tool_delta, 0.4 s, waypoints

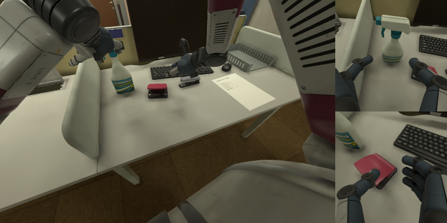R 23 291 511, -57 61 55, 69 0 72, 41, tips 0 -30 145, 23 28 147, 0 29 147, -23 29 147. L -219 160 407, -27 58 77, 94 0 33, 68, tips 0 43 145, 23 -103 129, 0 -42 146, -23 -103 129. Camera 429, 0 76 65, 100 0 0

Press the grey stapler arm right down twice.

R482568490472501521499t500500500i500500500m500500500r500500500 L499500501500500500499t500500500i500500500m500500500r500500500
